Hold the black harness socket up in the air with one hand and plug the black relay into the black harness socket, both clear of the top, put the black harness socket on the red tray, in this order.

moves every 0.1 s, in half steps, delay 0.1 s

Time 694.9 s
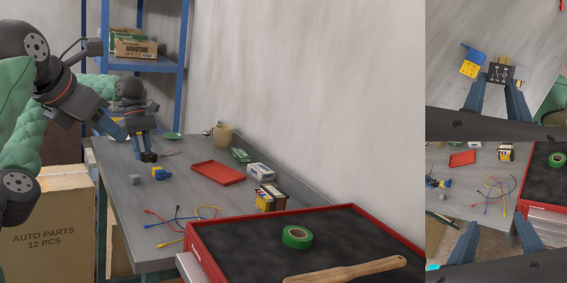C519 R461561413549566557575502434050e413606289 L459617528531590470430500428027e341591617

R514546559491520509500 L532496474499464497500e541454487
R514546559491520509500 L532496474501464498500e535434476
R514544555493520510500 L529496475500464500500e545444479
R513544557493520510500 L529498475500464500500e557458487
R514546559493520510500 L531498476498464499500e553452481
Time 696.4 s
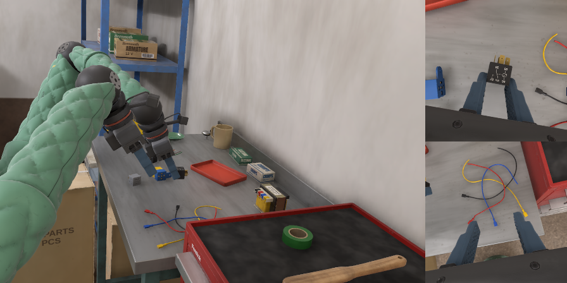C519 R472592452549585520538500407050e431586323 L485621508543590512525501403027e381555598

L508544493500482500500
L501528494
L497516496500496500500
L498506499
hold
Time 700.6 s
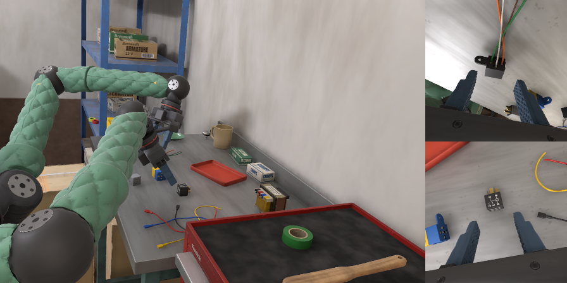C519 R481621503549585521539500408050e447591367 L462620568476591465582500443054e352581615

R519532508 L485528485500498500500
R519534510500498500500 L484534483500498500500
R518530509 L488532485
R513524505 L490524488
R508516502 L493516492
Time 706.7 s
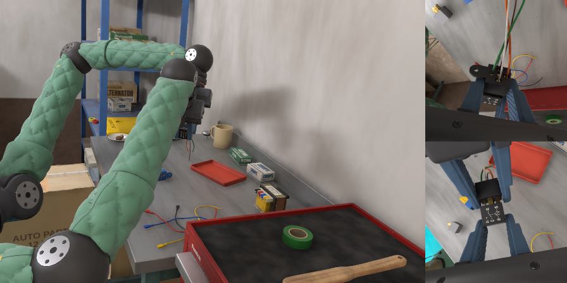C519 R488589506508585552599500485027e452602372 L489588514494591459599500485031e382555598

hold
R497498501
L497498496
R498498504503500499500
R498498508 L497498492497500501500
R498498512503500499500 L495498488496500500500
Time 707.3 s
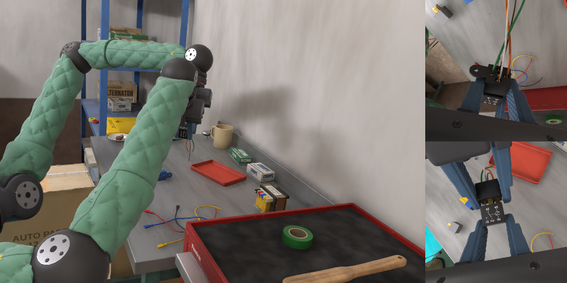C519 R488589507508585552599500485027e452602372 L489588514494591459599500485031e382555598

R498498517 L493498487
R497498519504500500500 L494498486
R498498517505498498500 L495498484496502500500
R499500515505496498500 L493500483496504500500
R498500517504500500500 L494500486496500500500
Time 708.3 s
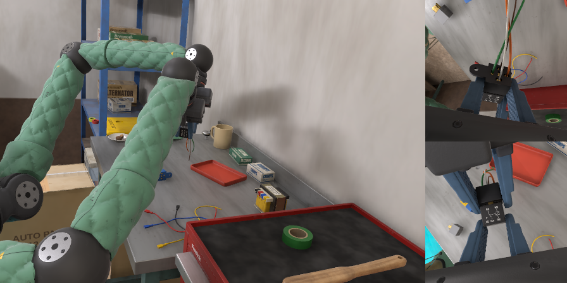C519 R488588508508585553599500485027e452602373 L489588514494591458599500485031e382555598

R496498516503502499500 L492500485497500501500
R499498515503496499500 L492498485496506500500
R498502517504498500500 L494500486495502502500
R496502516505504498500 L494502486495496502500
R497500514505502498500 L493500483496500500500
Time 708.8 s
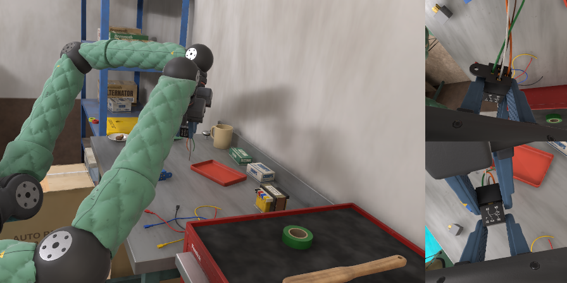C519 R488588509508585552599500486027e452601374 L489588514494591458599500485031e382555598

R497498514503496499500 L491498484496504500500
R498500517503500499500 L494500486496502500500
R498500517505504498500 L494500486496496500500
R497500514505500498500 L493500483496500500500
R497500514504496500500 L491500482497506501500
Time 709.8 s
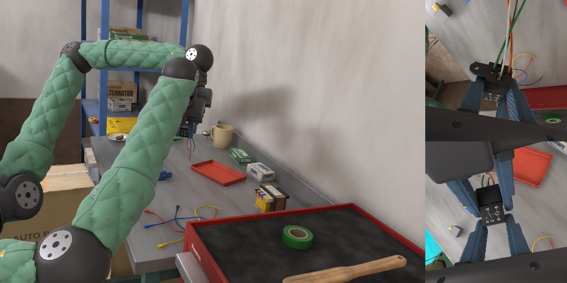C519 R488588509508585553599500484027e451601374 L489588514494591458599500485031e382555598

R497500505503498499500 L495500493
R496500498500500500500 L496500500500502500500
R496498495497500501500 L497500505
R497498494 L497498505502500501500
R497496492
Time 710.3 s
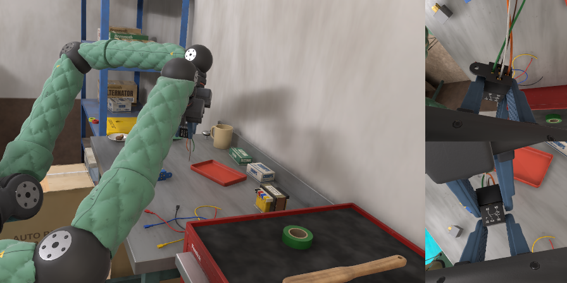C519 R488589509509585552599500484027e452601374 L489588514494590458599500485031e382555598

L498496504503500499500
hold
R497496494
R499496502500500500500 L499496502
R499496511503500499500 L499496497500500500500
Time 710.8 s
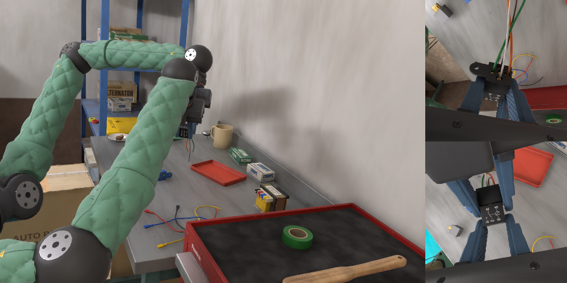C519 R488589509508585552599500485027e452601374 L488588514494591458599500485031e382555598

R500496513 L497496492
R497498514503500499500 L495498488
R497498514504498500500 L494498486497502501500
L492500485496504500500
R497500514504502497500 L494500486496500500500
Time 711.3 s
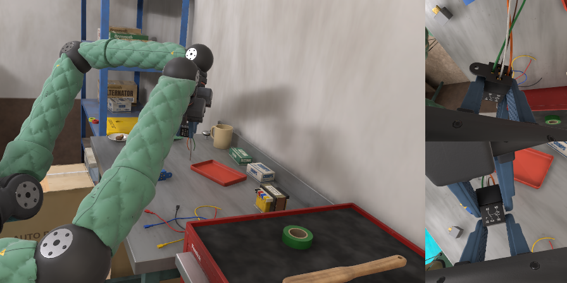C519 R488588510508585553599500485027e452601375 L489588515494591459599500485031e382554597

R495500513504506497500 L494500486496494500500
R495498513504500500500 L492498485496500500500
R497500514504494500500 L491500486496506500500
R499502515504500500500 L496502486496502500500
R497500514504506500500 L496500486497496501500
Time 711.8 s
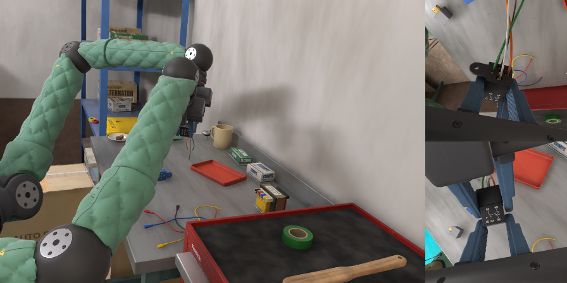C519 R488588510508585553599500486027e452601375 L489588515494591459599500484031e382555598

R495498513503500499500 L492498485497500501500
R496498512504494497500 L492498485496504500500
R497500514504500497500 L493500487496500500500
R497500514504506500500 L493500487497496501500
R496500512504502500500 L494500486497500501500
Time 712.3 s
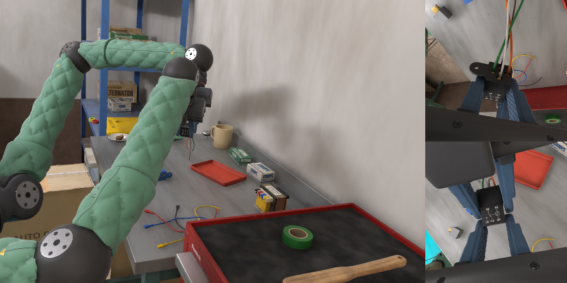C519 R488588510509585553599499485027e451601375 L489588515495591459599499485031e382554597

R499500511503496499500 L494500486496504500500
R498500512 L494500486
R497500514503500499500
R495498509 L492500489497500501500
R495498504503500499500 L494500494499500502500
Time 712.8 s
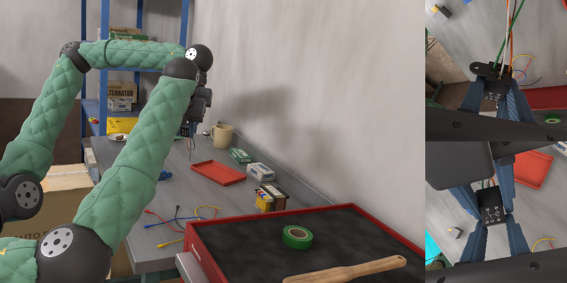C519 R488588510508585553599500485027e451600375 L489588514494591459599499485031e382554597

R496498500500500500500 L496500500
R496498495 L498500504502500501500
R497498494 L497498505
hold
R497494492498500499500 L498496504
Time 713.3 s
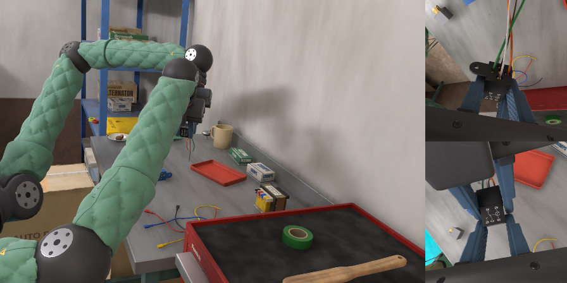C519 R488589511508584553599500485027e452601375 L489588515494591459599500485031e381554597

hold
R497496494498500499523
hold
hold
hold
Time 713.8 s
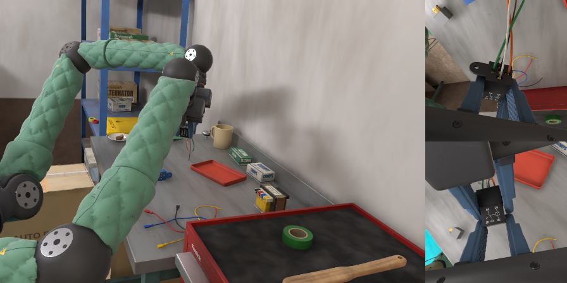C519 R488589511508585553599500485028e451601375 L489588515494591459599500485031e381555598

hold
hold
hold
hold
R495490479 L505504507500494500500e512510507
R491484457 L512512515500486500500
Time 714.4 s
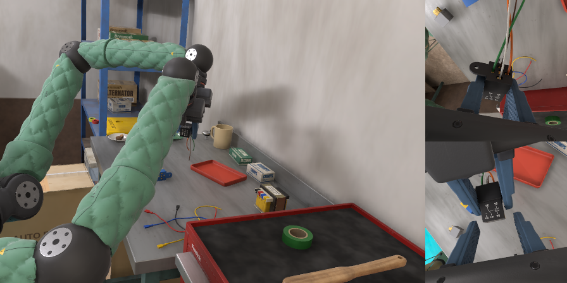C519 R488589510508585552599500485050e451600375 L489588515494591459599500486031e382554597

R487480439 L521518525500480500500
R478478430e499512450 L525524534501474498500
R466476423e499514443 L532532542501468498500e510528523
R455478422 L538536547500464500500e515536528
R450480424 L541538551498462499500e509516509
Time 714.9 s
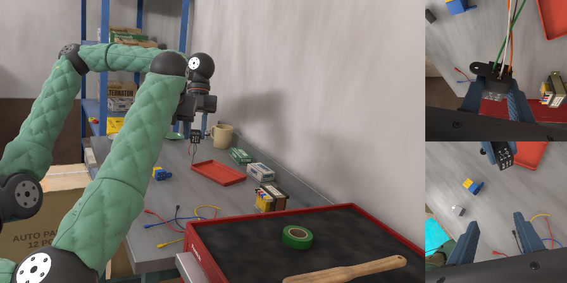C519 R482583491509585552599500484050e450601361 L497596524504591459600500510031e380557600

R447482429 L538536547501462498500e500494496
R451482438 L537536549501462498500e503486490
R461486450 L537536549500462500500e507482486
R472492467 L538538552500462500500e510484485
R482494479 L541540551500462500500e516482483
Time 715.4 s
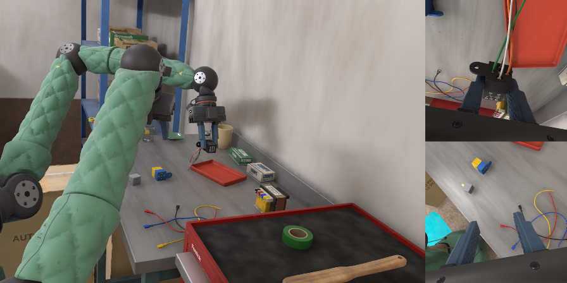C519 R470580475509585552599499484050e446602345 L509607538518591462590501544031e378557600

R489496490 L540548548501462498500e523482483
L540560544501464498500
L530564525500476500500
L520562509502486501500
R496496498 L510548498
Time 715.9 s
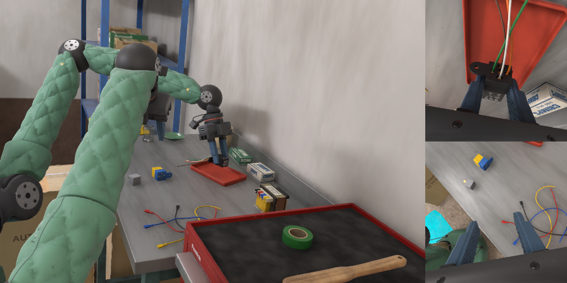C519 R468580474508585552599500485050e446602342 L520624548528591469573501568031e381553596

L503532495
L500518496
L498508499
hold
L498502499500500500500
hold
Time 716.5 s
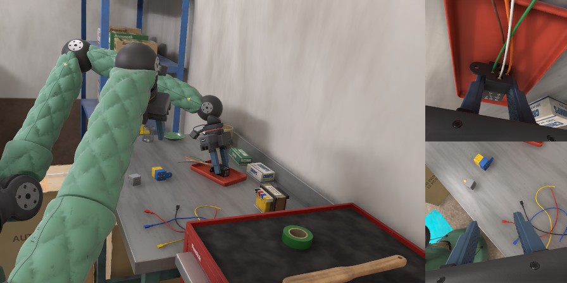C519 R468580473508585552599500485050e446602342 L521630548529591470572500569031e385552595

hold
L498502499500500500517
hold
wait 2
L494484499
L488470505
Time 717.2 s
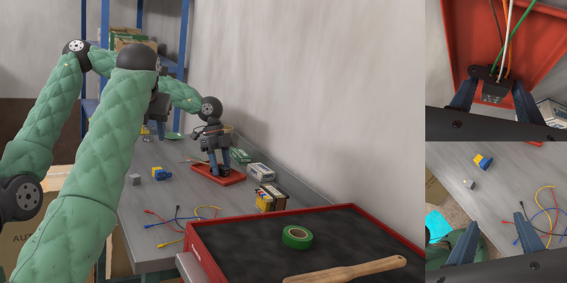C519 R468580474508585552599500485050e446602342 L521631548529591470572500569048e385552595

L484452514
L479438523e483506507
L479424532
L479418543
L483420550
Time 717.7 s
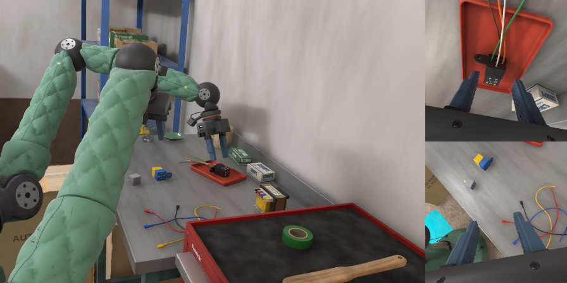C519 R468580474508585552599500485050e446602342 L517618553529591470572500569048e378552596

L486428552e496528525
R498498499 L490442545e505542537
L493460535
L493470521
L495482504500500500500
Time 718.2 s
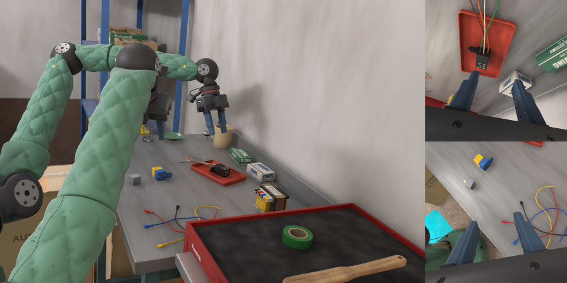C519 R468580474508585552599500485050e446602342 L515601566529591470572500569048e373557600

hold
L498498499
hold
hold
hold
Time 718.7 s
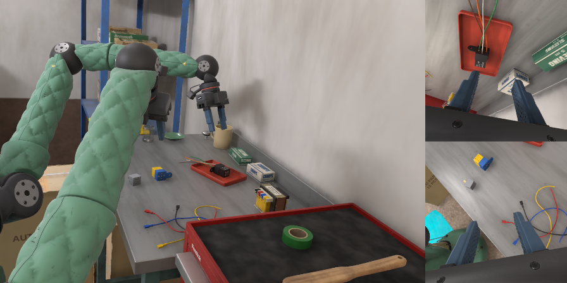C519 R468580474508585552599500485050e446602342 L515600567529591470572500569048e373557600

hold
hold
hold
hold
hold
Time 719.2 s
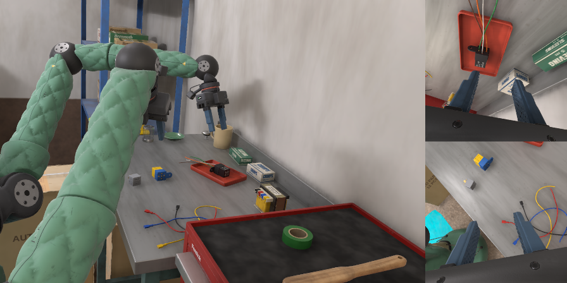C519 R468580474508585552599500485050e446602342 L514600567529591470572500569048e373557600

hold
hold
hold
hold
hold
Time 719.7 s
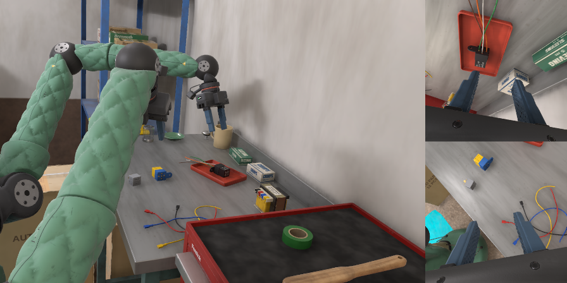C519 R468580474508585552599500485050e446602342 L514600567529591470572500569048e373557600

done
